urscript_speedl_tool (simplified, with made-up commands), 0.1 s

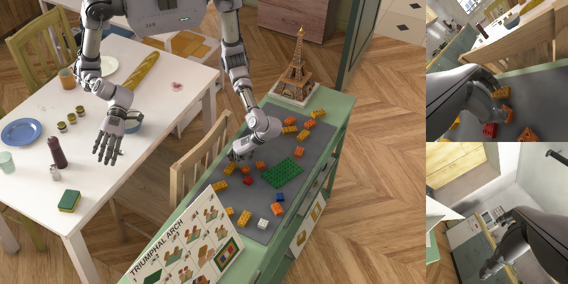R -366 1163 1043, -29 71 -64, 20 -61 -77, 96, tips 15 -12 123, 26 105 124, 5 106 125, -16 106 122, -40 102 103. L 80 1491 1327, 0 100 0, 100 0 -2, 48, tips 15 -15 124, 23 -78 125, 5 -78 125, -11 -40 66, -27 -38 59. Base. Camera 2356, -2 72 69, 100 3 0

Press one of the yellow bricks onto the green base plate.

right: speedl(in_tool([0.000, 0.000, 0.000, 0.00, 0.00, 0.00]), a=5)
right: rq_move(0)
right: set_thumb([0.000, 0.000, 0.000])
right: set_index([0.000, 0.000, 0.000])
right: set_middle([0.000, 0.000, 0.000])
right: set_ring([0.000, 0.000, 0.000])
right: set_little([0.000, 0.000, 0.000])
left: speedl(in_tool([-0.013, -0.062, -0.007, -0.02, 0.03, 0.70]), a=5)
left: rq_move(128)
left: set_thumb([0.000, 0.000, 0.000])
left: set_index([0.000, 0.000, 0.000])
left: set_middle([0.000, 0.000, 0.000])
left: set_ring([0.000, 0.000, 0.000])
left: set_little([0.000, 0.000, 0.000])
set_base([0.000, 0.000, 0.00])
